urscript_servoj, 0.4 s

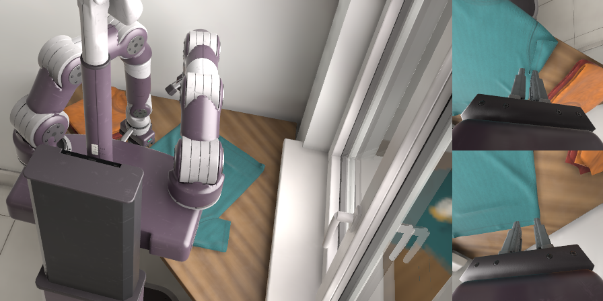R joints -13 65 16 62 0 38 39, 546 -74 106, 0 0 -100, 44 90 0, 28. L joints -33 31 48 96 -36 5 42, 319 35 103, 3 4 -100, 45 89 5, 14. Torso joints 761. Base. Camera -857 -314 1604, 65 5 -76, 21 -97 12
servoj([-0.2341, 1.1261, 0.2827, 1.0753, -0.0016, 0.6582, 0.6866]) # right
rq_move(178) # right
servoj([-0.5767, 0.5475, 0.8392, 1.6835, -0.6275, 0.0859, 0.7381]) # left
rq_move(217) # left
set_torso([0.761])
set_base([0.000, 0.000, 0.0000])

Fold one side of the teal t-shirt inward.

servoj([-0.2340, 1.2256, 0.2408, 0.9751, -0.0007, 0.7010, 0.6859]) # right
servoj([-0.5796, 0.5408, 0.9485, 1.5884, -0.6616, 0.0808, 0.7752]) # left
rq_move(255) # left
